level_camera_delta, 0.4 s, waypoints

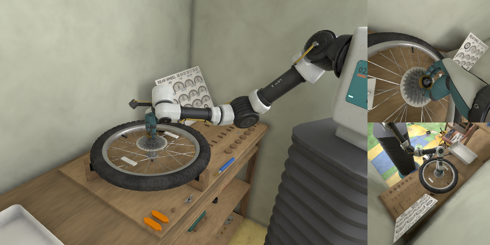R -112 530 950, -1 100 -1, -34 1 94, 37, tips 15 20 124, 24 72 125, 6 71 125, -10 43 56, -22 42 51. Base. Camera 1477, 2 45 89, 100 -4 0

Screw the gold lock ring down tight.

R499500499501584498485t503522495i499489498m500490497r500499500l501499501 B500500500
